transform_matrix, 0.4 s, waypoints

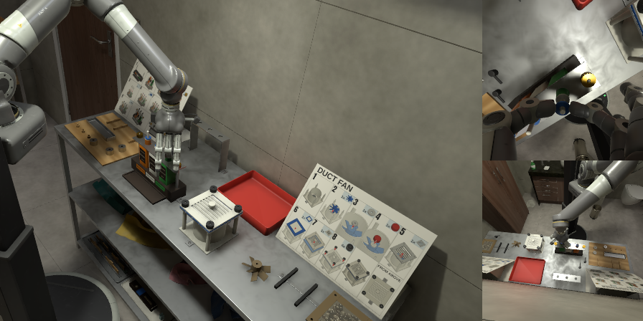R 338 -417 183, 0 2 -100, -98 -21 0, 18, tips 0 -22 158, 30 100 174, 0 19 160, -30 100 174. Base. Camera -779 -708 978, 82 2 -57, 11 -99 13
matrix: 0.205 -0.979 0.001 0.338 -0.979 -0.205 0.016 -0.417 -0.016 -0.004 -1.000 0.183; gripper: 0.018; thumb: 0.000 -0.022 0.158; index: 0.030 0.100 0.174; middle: 0.000 0.019 0.160; ring: -0.030 0.100 0.174
base: 0.000 0.000 0.000

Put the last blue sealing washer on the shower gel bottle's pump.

matrix: 0.205 -0.979 0.001 0.338 -0.979 -0.205 0.015 -0.417 -0.015 -0.004 -1.000 0.173; gripper: 0.003; thumb: 0.000 -0.020 0.157; index: 0.030 0.100 0.173; middle: 0.000 0.015 0.158
